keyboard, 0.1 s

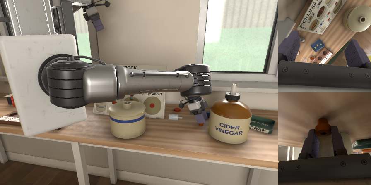R 316 429 787, 34 90 -28, 63 0 78, 28. L -219 -38 1010, 36 93 10, 26 0 -96, 94. Base. Camera 466, -1 33 95, 100 3 0

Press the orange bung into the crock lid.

R> a2 r5 q1 x9
